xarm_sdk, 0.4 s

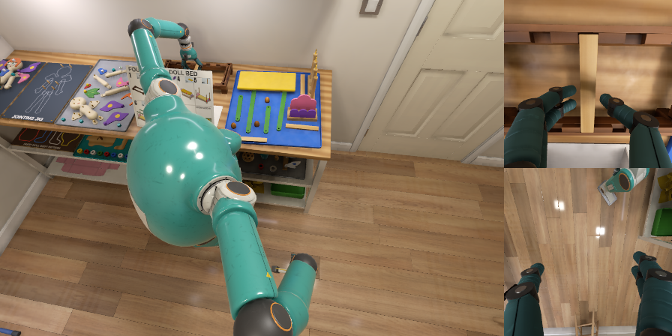R 112 -455 64, 1 1 -100, 64 77 1, 126, tips 0 -75 146, 12 74 147, -12 74 147. L 297 715 70, 1 0 -100, 73 -69 1, 34, tips 0 26 146, 12 -25 147, -12 -25 147. Base. Camera -35 -505 1024, 23 45 -86, 84 -54 -5
right.set_servo_cartesian([112.0, -455.4, 64.2, 179.4, 0.0, 140.0])
right.set_gripper_position(850)
right.move_thumb(0.0, -74.9, 145.6)
right.move_index(11.5, 73.7, 146.7)
right.move_middle(-11.5, 73.7, 146.7)
left.set_servo_cartesian([296.8, 715.3, 70.2, 179.5, -0.2, 46.6])
left.set_gripper_position(230)
left.move_thumb(0.0, 26.2, 145.8)
left.move_index(11.5, -25.1, 146.9)
left.move_middle(-11.5, -24.9, 146.9)
base.move(0.0, 0.0, 0.0)

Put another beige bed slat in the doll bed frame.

right.set_servo_cartesian([111.9, -455.6, 64.2, 179.4, 0.0, 140.0])
right.move_index(11.5, 73.6, 146.8)
right.move_middle(-11.5, 73.6, 146.8)
left.set_servo_cartesian([322.3, 655.4, 106.7, 179.5, -0.3, 38.1])
left.set_gripper_position(228)
left.move_thumb(0.0, 26.1, 145.8)
left.move_index(11.5, -25.0, 147.0)
left.move_middle(-11.5, -25.2, 146.1)
